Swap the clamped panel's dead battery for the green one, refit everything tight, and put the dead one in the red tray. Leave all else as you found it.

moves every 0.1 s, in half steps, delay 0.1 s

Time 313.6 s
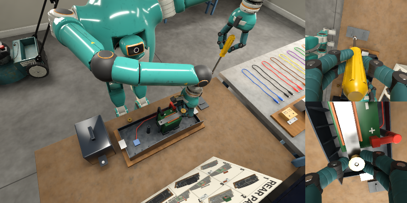C556 R538650338500600502488498599016t500482646i512513646m488518647e464587337 L577596385500600500562500422013t500516645i512488645m488484646e590561454

R500500500500616498500t500504499i500494498
R498500500500616500500i500495498m500496499
R496500502502618500500t500507498i500495498m500496499e494488498
R490502508502618502500t500509497m500499500
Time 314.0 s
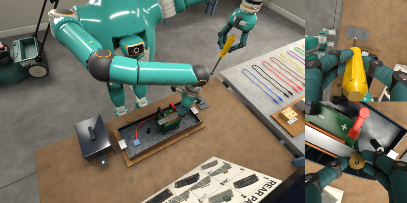C556 R540650337503600501568497574020t500479647i512518648m488515646e463584336 L577596385500600500562500422013t500516645i512488645m488484646e590562454

R484502518504618502500t500510497i500489496
R485502530506618502500i500488495e500488502
R489502542508618502500t500506497i500487495e504484506
R495500526504606502500t500501499e504488506
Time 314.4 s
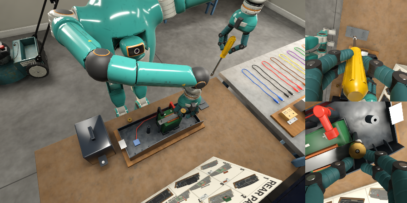C556 R538650336503600498600497495013t500486645i512519647m488514646e462581336 L577596384500600501562500422013t500516645i512488645m488484646e590562454

R500502522504562500500t500502499i500485495
R502502520504520500500
Rt500502499i500484494
Rt500502500i500483494
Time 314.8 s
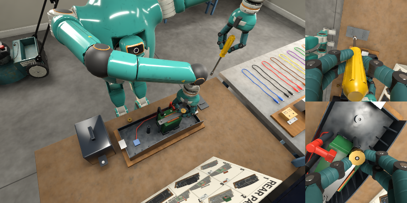C556 R538650337503600498590497456014t500485645i512519647m488514646e462580336 L577596385500600500562500422013t500516645i512488645m488484646e590562454

R504502520502508500500t500501500
R504502520502548500500i500482494
R504502522504588500500i500482493
R506502522504606498500i500482493e512488512
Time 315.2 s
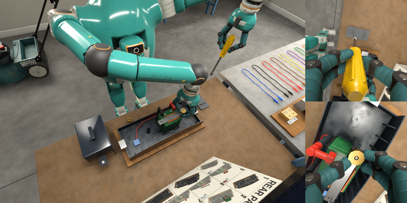C556 R537650337502600497576497435014t500484645i512517647m488514646e463580337 L577596385500600500562500422013t500516645i512488645m488484646e590562454

R510502520502610498500i500482493e512484514
R512500518502610498500i500482493e514490516
R514500514502610498500i500482493e514494516
R516500510500610498500e514492516
